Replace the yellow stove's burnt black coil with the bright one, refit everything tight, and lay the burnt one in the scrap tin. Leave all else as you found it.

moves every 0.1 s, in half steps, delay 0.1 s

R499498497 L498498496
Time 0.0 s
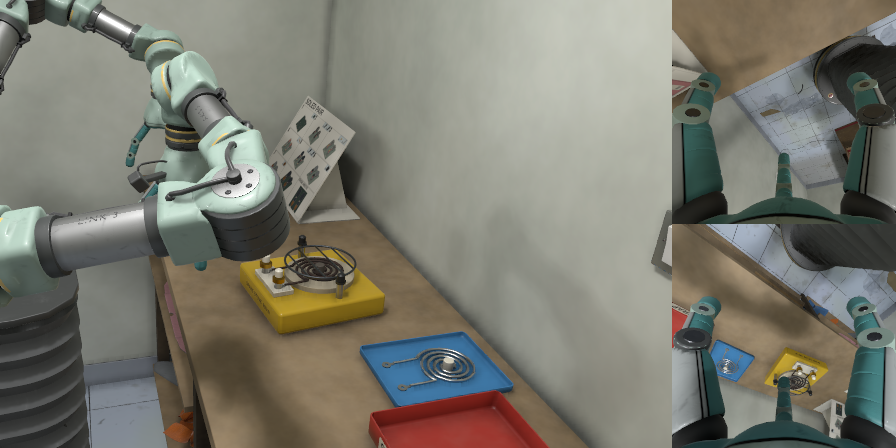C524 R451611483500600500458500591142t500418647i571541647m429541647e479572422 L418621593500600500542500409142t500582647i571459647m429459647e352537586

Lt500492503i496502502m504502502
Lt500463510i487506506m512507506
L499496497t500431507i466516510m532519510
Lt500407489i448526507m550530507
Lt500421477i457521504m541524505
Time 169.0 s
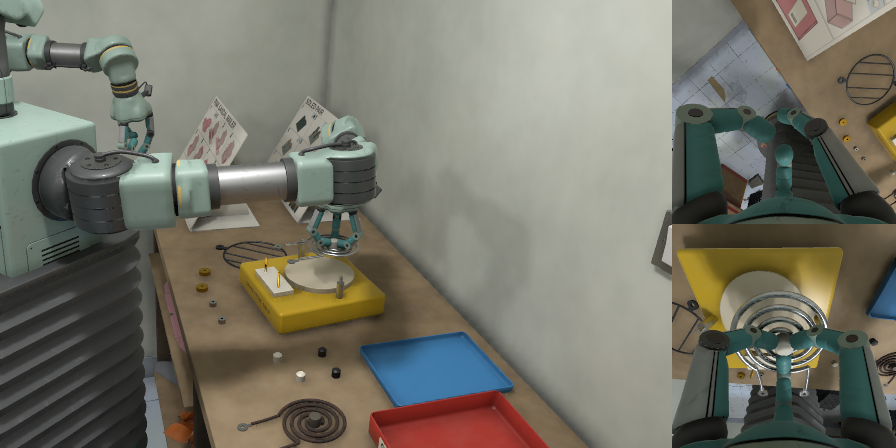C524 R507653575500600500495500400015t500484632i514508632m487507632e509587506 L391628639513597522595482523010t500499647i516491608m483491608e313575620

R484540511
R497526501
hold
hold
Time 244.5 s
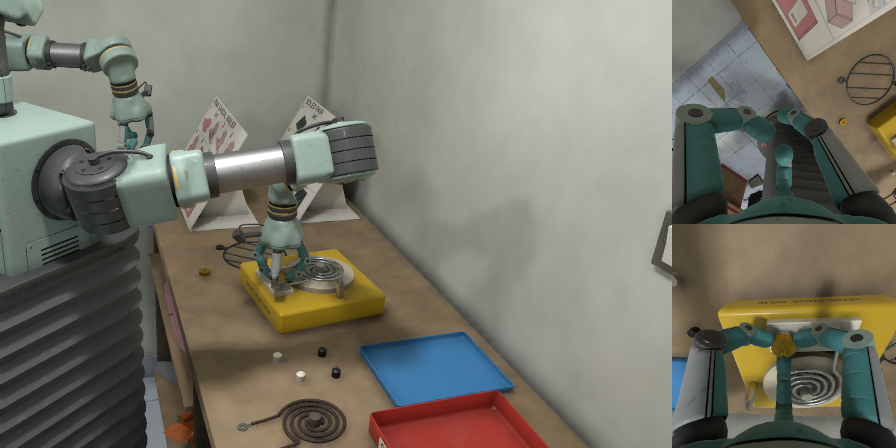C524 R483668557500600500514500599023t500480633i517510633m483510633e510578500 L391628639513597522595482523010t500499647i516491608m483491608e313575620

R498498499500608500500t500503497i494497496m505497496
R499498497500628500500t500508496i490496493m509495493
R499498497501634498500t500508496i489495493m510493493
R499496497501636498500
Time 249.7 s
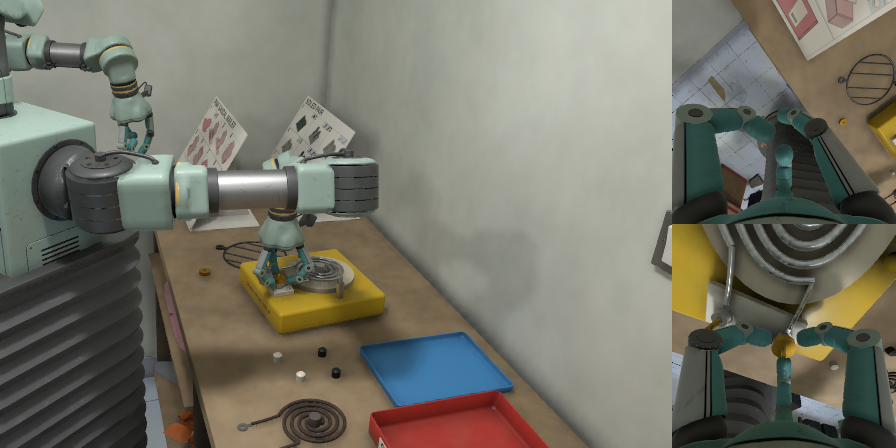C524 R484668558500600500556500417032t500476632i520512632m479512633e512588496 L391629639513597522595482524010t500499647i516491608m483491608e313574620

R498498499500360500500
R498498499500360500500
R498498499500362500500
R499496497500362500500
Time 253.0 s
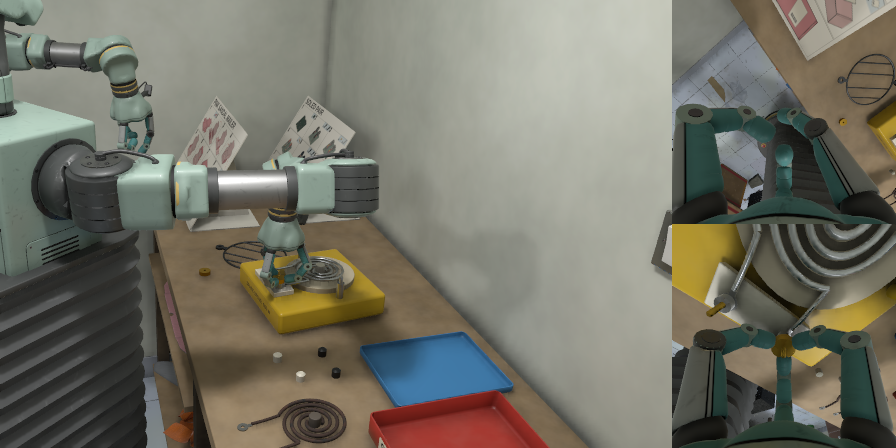C524 R483668557500600500538500408020t500481632i515510631m485509632e512590495 L391628639513597522595482523010t500499647i516491608m483491608e313574620

R499496502500636500500
R499496502500636500500i481484482
R500496500500636500500
R500496500500636500500
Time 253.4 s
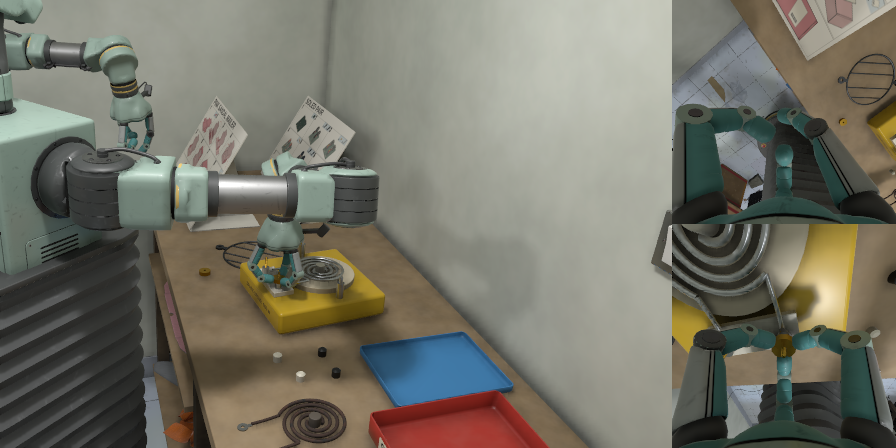C524 R483668557500600500455500411020t500481632i515510632m486509632e512595495 L391629639513597522595482523010t500499647i516491608m483491608e313574620

R502496501500636500500
R501496503502636501500e498520503
R501494503502638501500i477491483m516482482
R502494501502638501500
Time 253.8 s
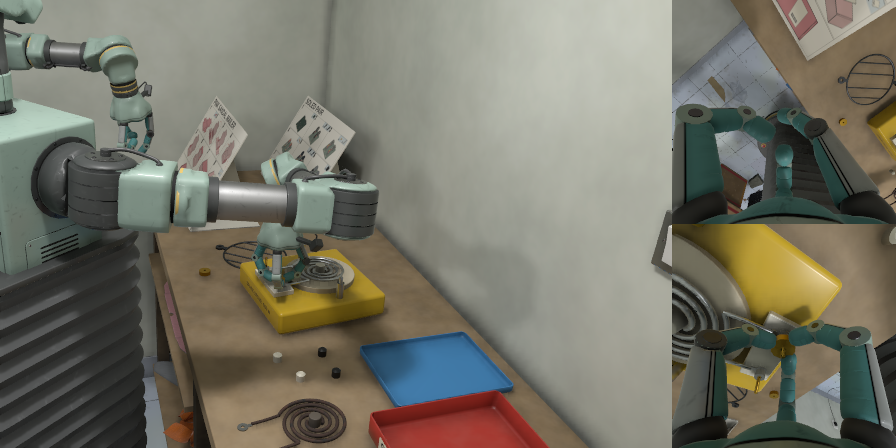C524 R483669557500600499403500476020t500482631i519503631m490513631e512599494 L391629639513597522595482524010t500499647i516491608m483491608e313575620

R502494501502638501500i475494483m513479482
R500494500502632501500
R499498497500456500500i474497483m510477483
Rm509475482
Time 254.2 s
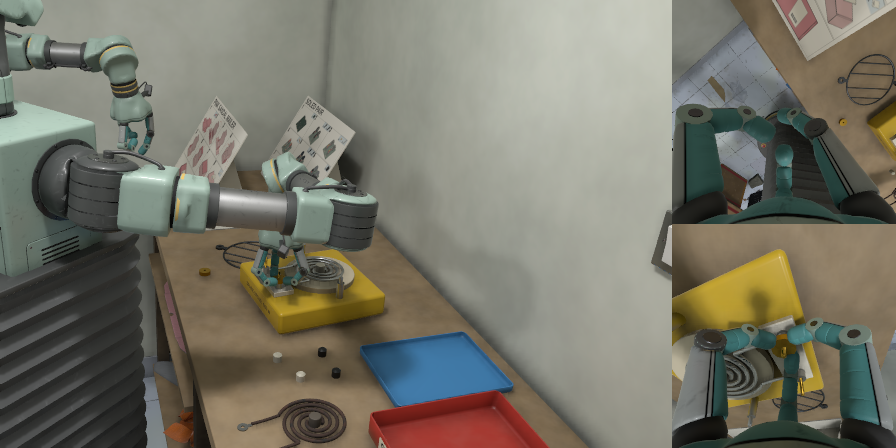C524 R483669557499600499416500554018t500482631i517500630m493516630e512604493 L391628639513597522595482523010t500499647i516491608m483491608e313574620

R502494501i478500485m509474483
hold
hold
Rt500508495i490497494m511488492
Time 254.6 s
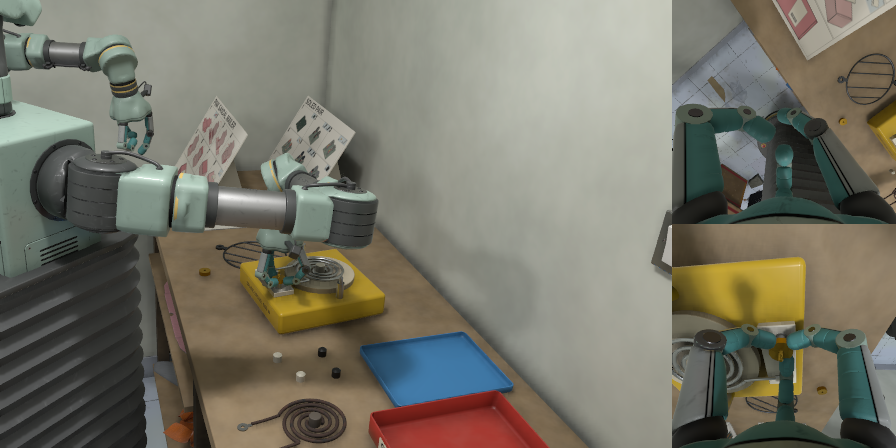C524 R483669556500600499401500511018t500482631i513505631m485512631e512601493 L391628639513597522595482523010t500499647i516491608m483491608e313574620

R501494505t500500499i500499500m501500500
R501492505t500499500i501500500m500501500
Rt500498500i501501499m498501500
R501492503t500496500i501502499m496501500 L498498499
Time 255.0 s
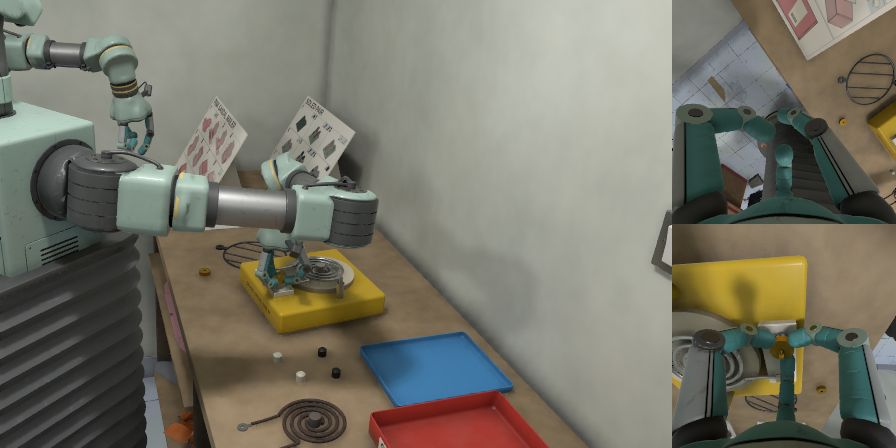C524 R483668557500600500401500511023t500480632i517505632m485514632e512601494 L391629639513597522595482523010t500499647i516491608m483491608e313574620

R497486501t500495500i503504499m495500500
R497466501t500497500i503506499m496499500
R496446500t500499501i503506500m497498501
R495436501500494500500t500500501i502504501
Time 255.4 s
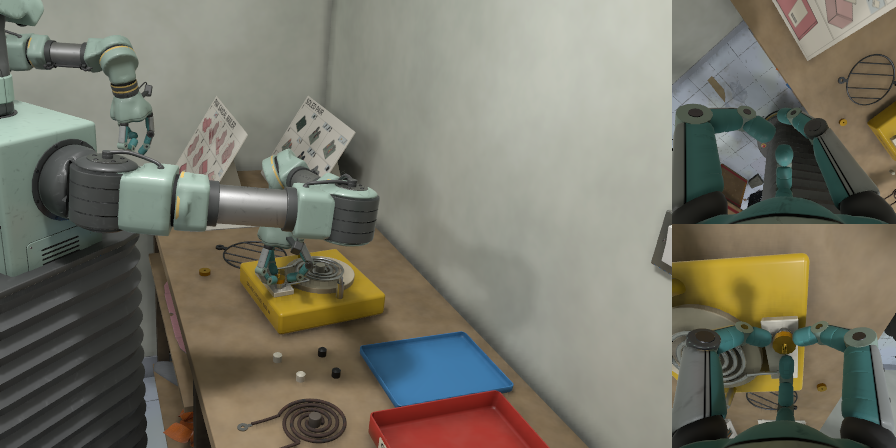C524 R483665558500600500401500511031t500476632i520510631m481514632e512598494 L391629639513597522595482523010t500499647i516491608m483491608e313574620

R487440506500488500500i501501501
R466464526500466500500
R442490545500442500500m499500500
R426510560500414500500
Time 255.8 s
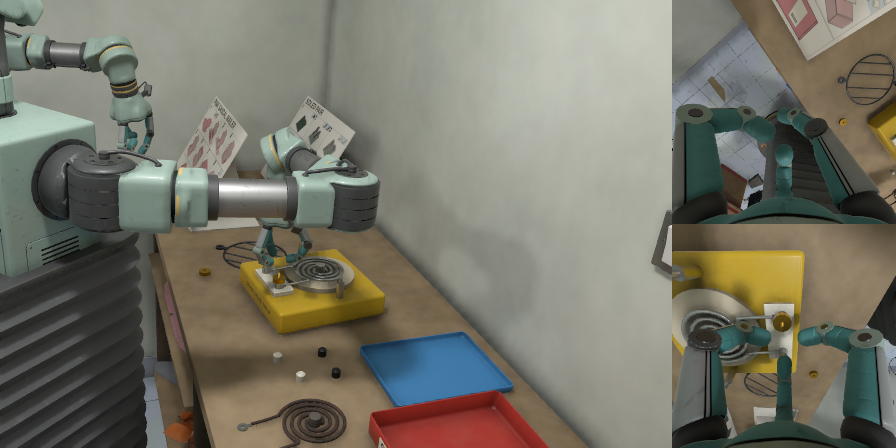C524 R480656560500600500400500497033t500476633i522512632m479512633e511594500 L391628639513597522595482523010t500499647i516491608m483491608e313574620

R421516564500398500500
R422518563500390500500
R426518560500388500500
R429518555500386500500
